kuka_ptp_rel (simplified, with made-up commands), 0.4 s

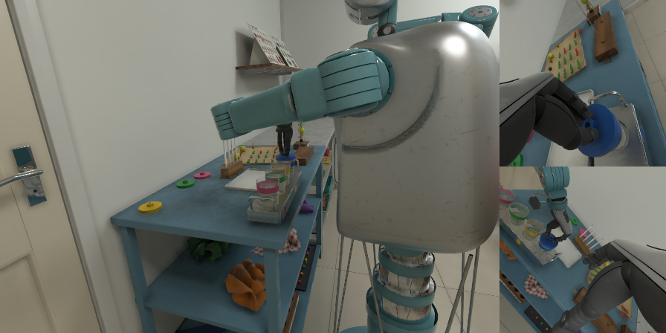R joints 58 132 -29 137 136 -53 -15, 301 -342 331, 0 0 -100, 87 50 0, 96, tips 15 -12 123, 21 106 124, 4 106 125. L joints 86 1 -84 95 50 -74 53, 450 -140 135, -2 1 -100, -75 66 2, 13, tips 14 -26 124, 20 -53 125, 4 -54 126. Torso joints 273. Base. Camera -103 705 378, 63 -72 -28, -76 -64 -7

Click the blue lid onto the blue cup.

L: PTP_REL {A1 0.59, A2 -0.11, A3 0.65, A4 0.15, A5 0.67, A6 -0.68, A7 -0.14}
L: GRIP(0.0)
L: SET_thumb({thumb_x -0.5, thumb_y 5.6, thumb_z 1.7})
L: SET_index({index_x 0.6, index_y -1.5, index_z 0.3})
L: SET_middle({middle_x 0.4, middle_y -0.9, middle_z 0.0})
